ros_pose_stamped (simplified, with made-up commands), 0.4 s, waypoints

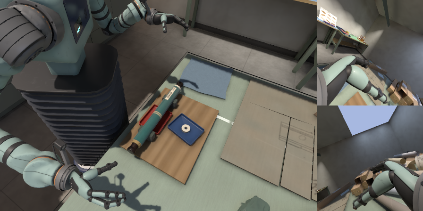R 246 -474 271, 93 32 -17, 36 -89 28, 81, tips 13 -10 103, 18 89 104, 3 90 105. L 413 77 380, 42 -90 -12, -91 -42 4, 81, tips 13 10 103, 18 -89 104, 3 -89 105. Base. Camera 336 -618 753, 2 63 -78, 100 1 3
right_pose: {position: {x: 0.2459, y: -0.4738, z: 0.2706}, orientation: {x: -0.729, y: -0.233, z: -0.644, w: 0.012}}
right_gripper: {position: 0.0806}
right_thumb: {thumb_x: 0.0126, thumb_y: -0.0103, thumb_z: 0.1033}
right_index: {index_x: 0.0178, index_y: 0.0890, index_z: 0.1043}
right_middle: {middle_x: 0.0034, middle_y: 0.0896, middle_z: 0.1053}
left_pose: {position: {x: 0.4134, y: 0.0774, z: 0.3796}, orientation: {x: 0.639, y: -0.392, z: 0.551, w: 0.367}}
left_gripper: {position: 0.0806}
left_thumb: {thumb_x: 0.0127, thumb_y: 0.0103, thumb_z: 0.1033}
left_index: {index_x: 0.0178, index_y: -0.0890, index_z: 0.1043}
left_middle: {middle_x: 0.0034, middle_y: -0.0895, middle_z: 0.1053}
base: {forward: 0.0000, left: 0.0000, turn_left: 0.000}

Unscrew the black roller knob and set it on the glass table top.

right_pose: {position: {x: 0.2232, y: -0.5274, z: 0.2128}, orientation: {x: -0.852, y: -0.172, z: -0.487, w: -0.081}}
left_pose: {position: {x: 0.4133, y: 0.0773, z: 0.3796}, orientation: {x: 0.639, y: -0.392, z: 0.551, w: 0.367}}
base: {forward: 0.0000, left: 0.0001, turn_left: 0.000}
